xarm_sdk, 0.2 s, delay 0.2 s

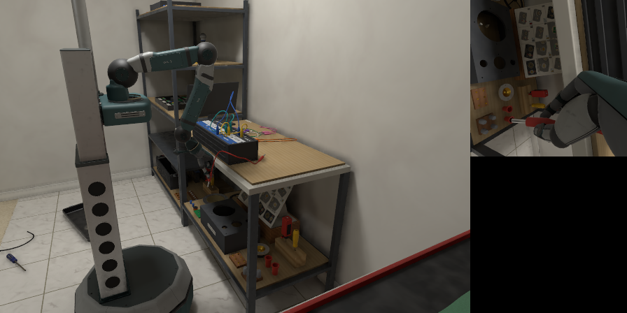R 390 -75 744, 9 -47 -88, 89 44 -14, 2, tips 15 34 124, 16 56 125, 7 45 63. Base. Camera -73 -1338 1339, 40 85 -35, 91 -42 0
arm.set_servo_cartesian([389.6, -74.7, 744.5, -170.7, 26.8, 120.3])
arm.set_gripper_position(15)
arm.move_thumb(14.8, 34.1, 123.9)
arm.move_index(16.3, 56.5, 124.9)
arm.move_middle(6.6, 45.0, 62.9)
base.move(0.0, 0.0, 0.0)

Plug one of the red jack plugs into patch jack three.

arm.set_servo_cartesian([385.9, -85.1, 839.7, -163.4, 19.6, 120.1])
arm.set_gripper_position(0)
arm.move_thumb(17.9, 56.6, 115.3)
arm.move_index(20.1, 36.1, 115.8)
arm.move_middle(6.6, 45.0, 62.7)
